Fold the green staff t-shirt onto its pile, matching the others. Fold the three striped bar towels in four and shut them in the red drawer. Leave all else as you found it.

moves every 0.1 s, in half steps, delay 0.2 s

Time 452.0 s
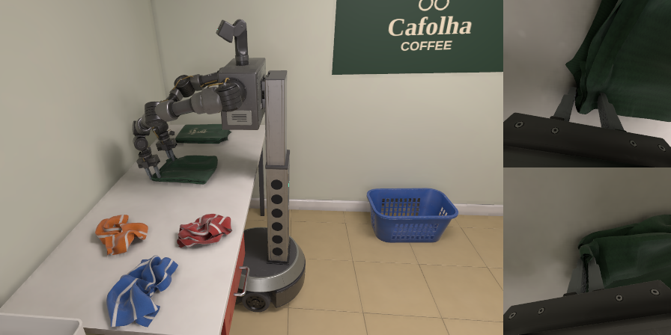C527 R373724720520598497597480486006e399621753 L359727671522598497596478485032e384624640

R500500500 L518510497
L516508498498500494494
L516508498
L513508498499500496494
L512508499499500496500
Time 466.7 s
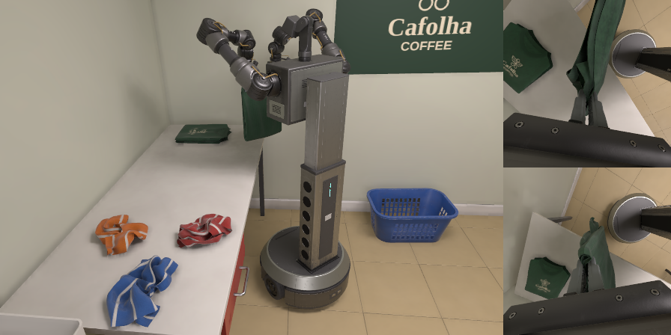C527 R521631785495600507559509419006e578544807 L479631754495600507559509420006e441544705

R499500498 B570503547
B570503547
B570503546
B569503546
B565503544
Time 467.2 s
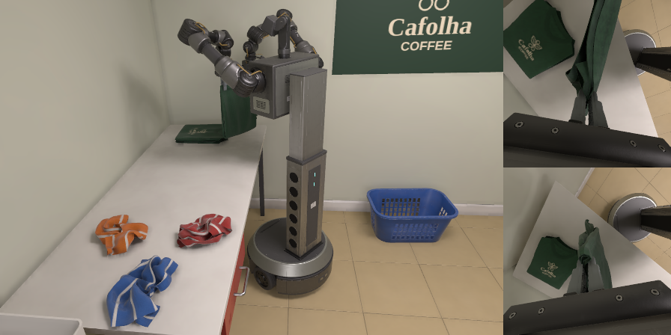C527 R485631802494600506570509429006e533544834 L448631764494600506570509430006e415544711

B560502540
L502498499500498500500 B553502534
B546502530
B537501525
B526501516
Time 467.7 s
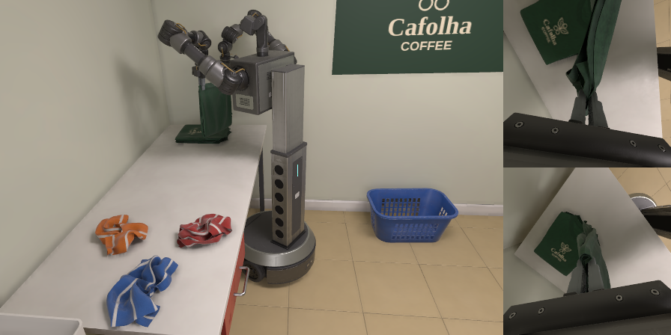C527 R448631813493600505580509440006e493544851 L416631771494600505580508441006e394544713

R508496497 B516501510
hold
hold
hold
hold
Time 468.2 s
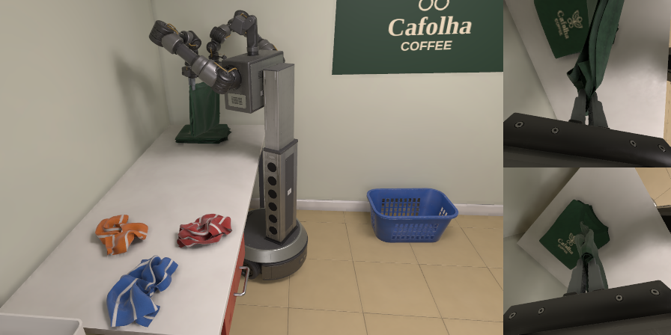C527 R436631816493600505582509444006e483544855 L407631772493600505583508445006e388544713

hold
L496502501500500500500
R500500500
hold
hold
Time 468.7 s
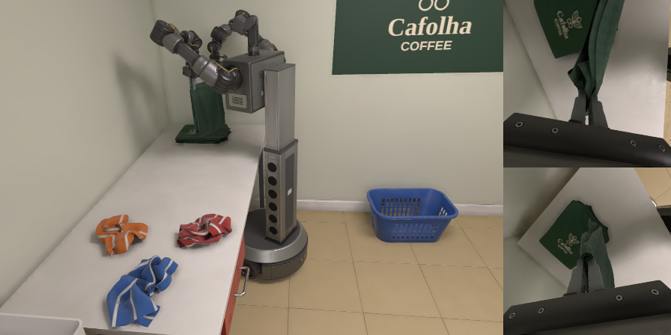C527 R437631816493600505582509444006e483544855 L407631771493600505583509445006e388544713

hold
B500500500
hold
hold
hold
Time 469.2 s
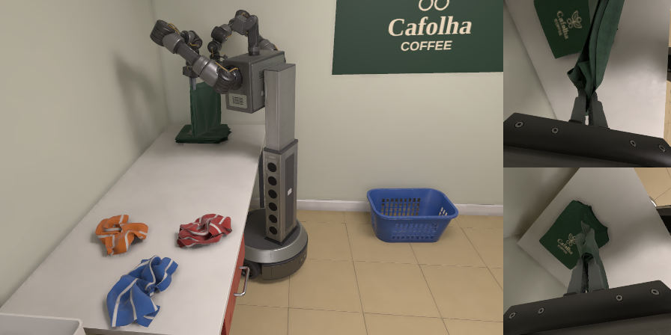C527 R437631815493600505582509444006e483544855 L407631771493600505583509445006e388544713

hold
hold
hold
hold
hold
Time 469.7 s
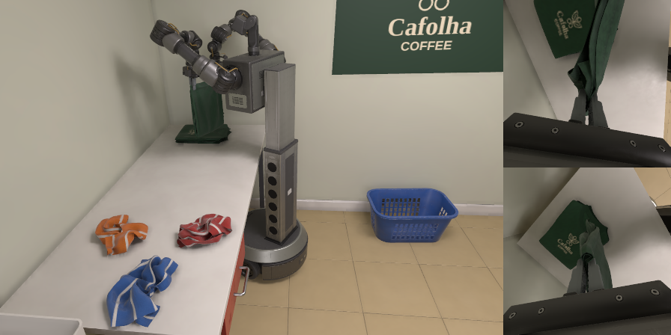C527 R437631815493600505582509444006e483544855 L407631771493600505583509445006e388544713

hold
hold
hold
hold
hold
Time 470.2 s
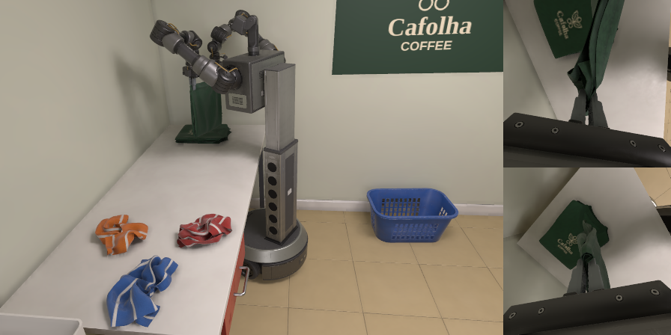C527 R437631815493600505582509444006e483544855 L407631771493600505583509445006e388544713

hold
hold
hold
hold
R492500506501498502500 L492500503501498502500
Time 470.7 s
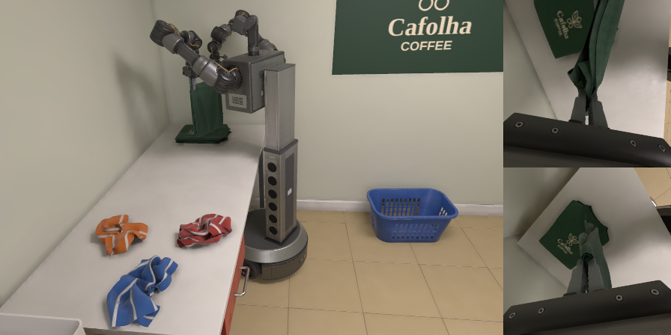C527 R437631815493600505582509444006e483544855 L407631771493600505583509445006e388544713

R479500512504496502500 L486500508504496502500
R465500520507494503500 L475500513507494503500
R456500524507492503500 L470500516508492504500
R449500529508490504500 L464500518508490504500
R446500531509490506500 L463500521509490506500
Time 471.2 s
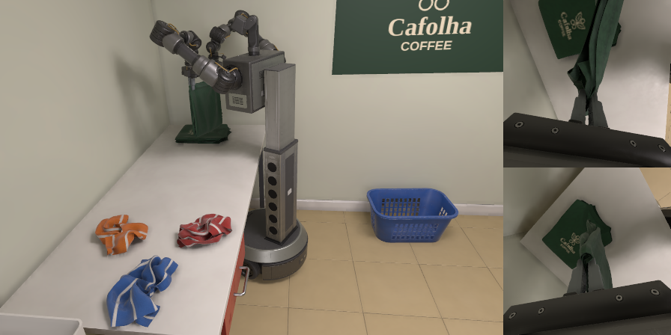C527 R432631818491599508584512447006e481545853 L404631773491599508584512447006e387545712

R444502532511490505500 L460500523509490506500
R444500532511490505500 L462502522509490506500
R443500531509490506500e480500480 L461502521509490506500
R442500532510490507500 L461500521512490506500
R442500532510490507500 L462498522510490507500
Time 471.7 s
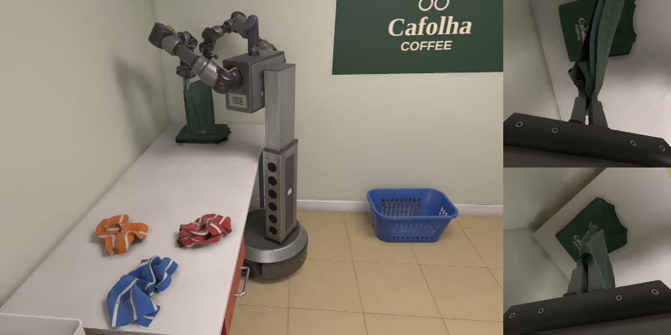C527 R419631826487598514588518455006e476546849 L394631779486598514588519456006e385547712

R444500532510490507500 L463500524509490506500
R443500531509490509500 L463500524509490506500
R444500532509490509500 L463500524509490506500
R443500531507490507500 L463500524509490509500
R443500531510490507500 L463500524509490509500e501502509
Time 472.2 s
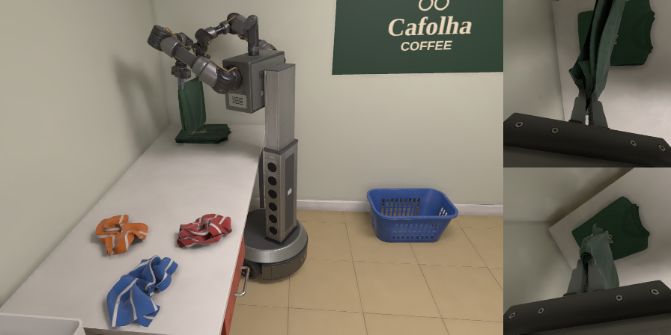C527 R404632834480596520590527465006e471549846 L385632784480596520590526465006e384550713

R442500529510490507500 L463500524510490507500
R442500529510490507500 L463500524510490507500
R442498532509490509500 L461500525509490509500
R440500533507492510500e480512482 L461500528509490509500
R440500536507492510500e478516483 L462498529509490509500
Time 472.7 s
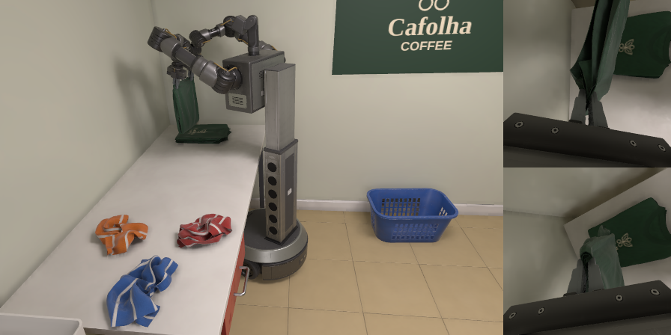C527 R389632842472593526591534475006e465553842 L375632790472593525590534475006e383552715

R438498537509490509500 L463498531507490507500
R438498534509490509500 L463498531507490510500
R439500531507492510500 L464500528507490510500
R444502528507492510500 L463500524507492510500
R447502523507492510500 L464502518507492507500
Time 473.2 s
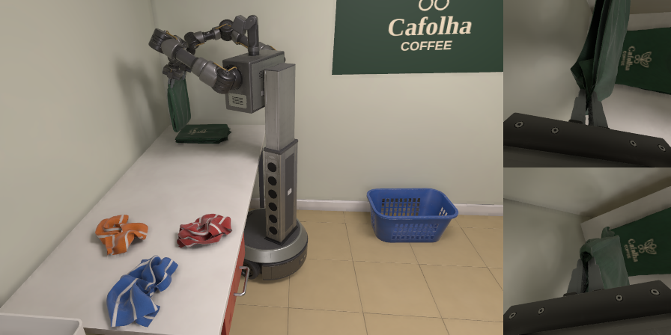C527 R374632850464589529590542485006e459559838 L366632798463589528589542484006e384554721

R450510513506492508500e475540489 L462512512506494508500
R454522508505496507500 L461522508504494509500
R465540503503498508500 L468540503503498508500
R475554503 L477552502502498506500
R488556501501500504500 L487558499
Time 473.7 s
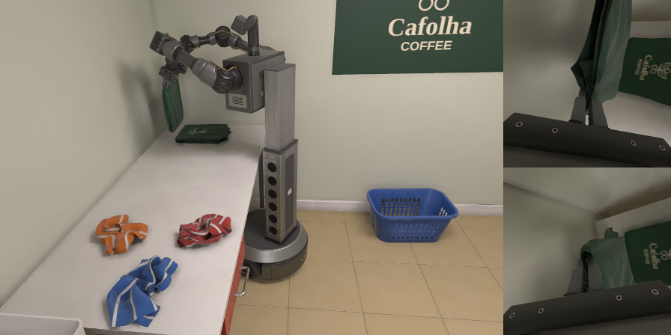C527 R360636855456585530587548491006e452568834 L355636802456584530587549491006e382559723

R497550500 L497548502501500502500
R503536500 L502536499
R504526499 L503526498e497510502
R502512499
L502504499
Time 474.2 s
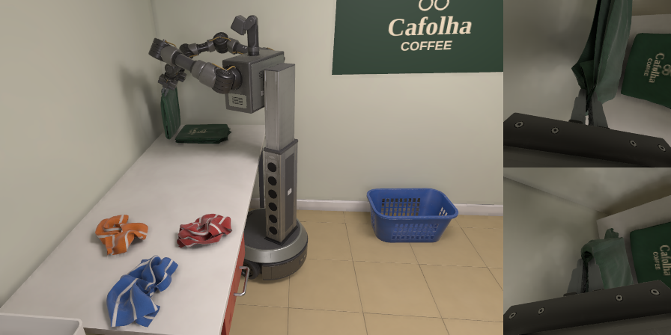C527 R359648855455584530586550492006e451575836 L354648802455584530586550492006e379566725

hold
hold
L500498500
hold
hold
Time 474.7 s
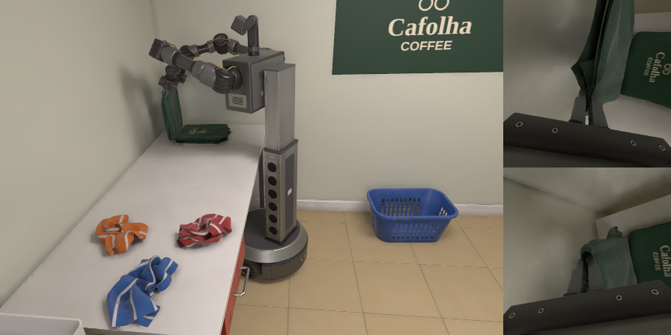C527 R359648855455584531586550492006e451576836 L354649802455584530586550492006e380566725

L500496500
hold
hold
R502498499
hold
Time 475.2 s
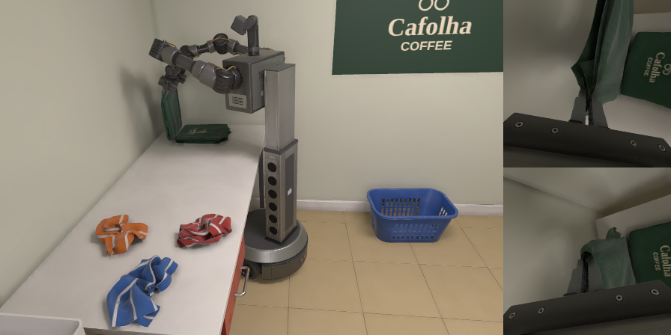C527 R359648855455584531586550492006e451576836 L354648802455584530586550492006e380566725

R500498500
hold
hold
hold
hold
hold
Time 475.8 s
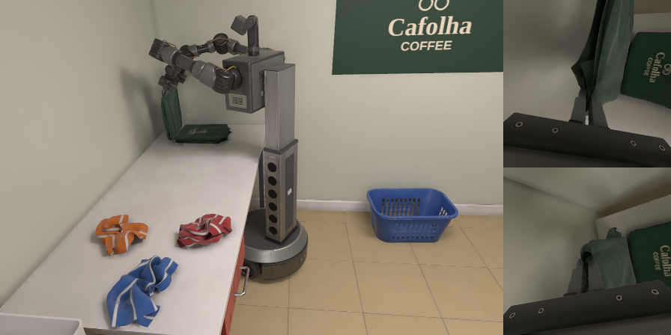C527 R359648855455584531586550492006e451576836 L354648802455584530586550492006e380566725

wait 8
R503498510 L503500508
R504500519 L504500519501500502500
R505502528 L507502527
R508504529 L508502529
R512504521499500498500 L514504520500500497500
R519504506499500496500 L522506507501500494500
R532506497500500493500 L532508497500500493500
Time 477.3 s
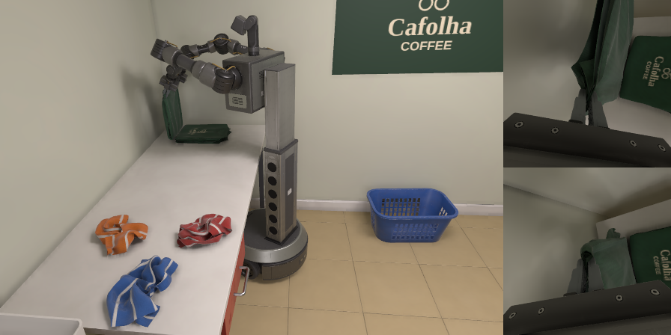C527 R360649861455584530586550491006e452576840 L355649807455584530586550491006e381567730

R543506491500500490500 L541508493500500493500
R551508493500500490500 L551508493499500491500
R554510496499500491500 L554510493499500491500
R551514496499500491500e521480522 L551512496500500490500
R545516495499500491500 L545514495500500490500
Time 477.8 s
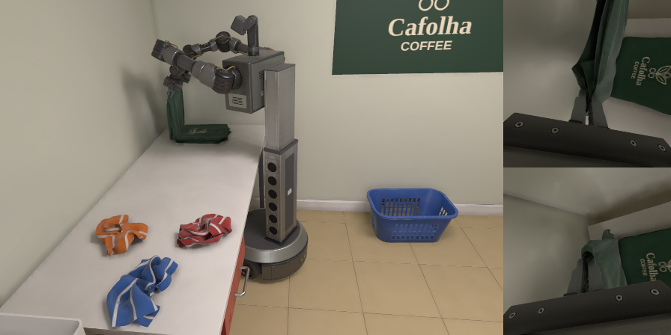C527 R370651859461587530590543491006e456572845 L366651806461587530590543491006e382567730

R540518491499500491500 L539518492500500490500
R537520493500500490500 L537522491499500491500
R537524493499500488500 L537524493499498491500
R537526496499500488500 L537524496499498491500
R537528496499500491500 L535528494499500488500
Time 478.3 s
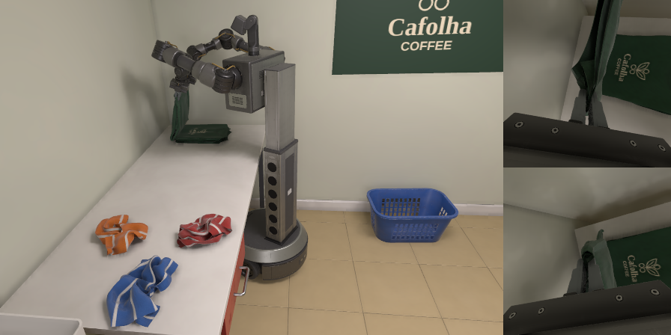C527 R380655858467590530593537491006e459571848 L375656805467590530592537491006e381569731

R535528494499500491500 L535528494499500488500
R534528493497500490500 L534528493499500488500
R533528491499500488500 L534528493500500490500
R533528494500500490500 L534528493500500490500
R534528493499500488500 L534528493499500488500
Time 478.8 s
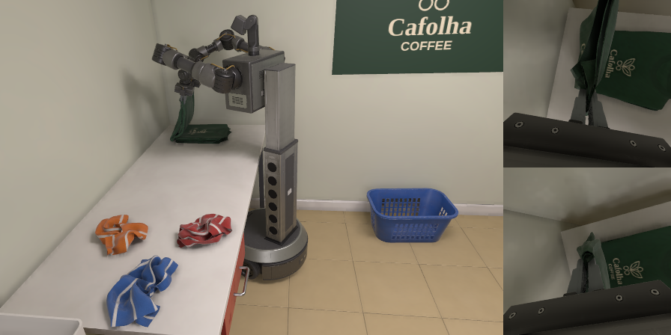C527 R389662857475593528595528491006e460573851 L384663804475593529595528491006e380574732

R534528496499500488500 L534528496499500488500
R534530496499500488500 L534528496499500488500
R533530494499500488500 L533530494499500488500e499516506
R533530494499500488500e497508500 L533530494499500488500e499516506
R533530494499500488500e496508498 L531530492497500490500e498522504
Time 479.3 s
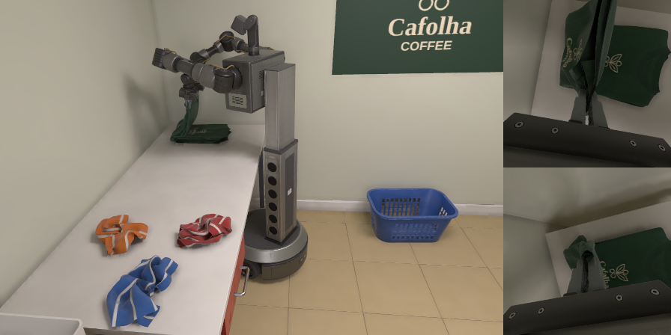C527 R398671855485595527598518491006e460576852 L393671802485595528598518490006e379579733

R533530494499500488500 L531530492499500488500e496530505
R533530494499500488500 L531530492499500488500
R530528494500500490500 L531530495499500488500
R531532492497500490500 L533530494499500488500
R531532492497500490500 L533530494499500488500
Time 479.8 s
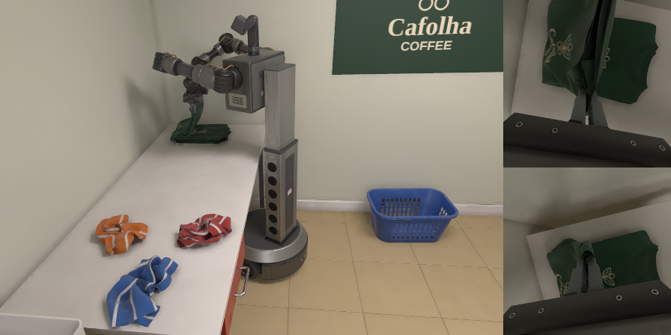C527 R405677854493596527599510490006e459579852 L400678801493596527599510490006e378585734

R533530494499500488500e500524507 L531530492500500490500
R531528495500500490500e500532510 L530530494500500490500
R530530494500500490500 L530530494499500488500
R531530495500500490500 L530530494497500490500
R528528495499500491500 L528528495499500491500
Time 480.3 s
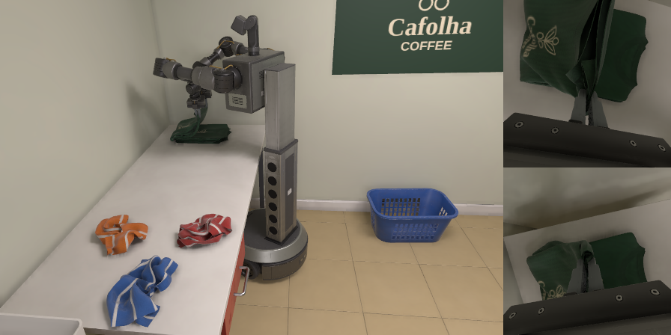C527 R413686852502597526600500490006e458585853 L408686799503596526600500490006e377593734

R524524495499500491500 L525524494499500491500
R519518496500500493500 L519516496500500493500
R512512496499500496500 L513512498501500494500
R506506498 L508506497
hold
